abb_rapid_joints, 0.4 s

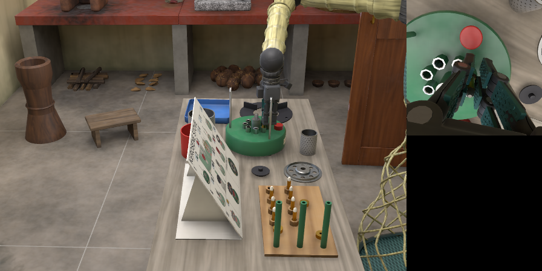R joints 89 53 73 119 80 75 73, 619 -203 118, 0 0 -100, 9 100 0, 11. Torso joints 731. Camera 1159 1412 943, -16 -87 -47, -98 19 -2
MoveAbsJ [89.0,52.9,72.9,119.3,80.4,74.9,73.0], vmax, fine, tool0;
g_MoveTo 10.7;
Set_torso [730.6];

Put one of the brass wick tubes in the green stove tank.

MoveAbsJ [88.5,52.7,72.4,119.0,79.7,74.4,73.0], vmax, fine, tool0;
g_MoveTo 0.0;
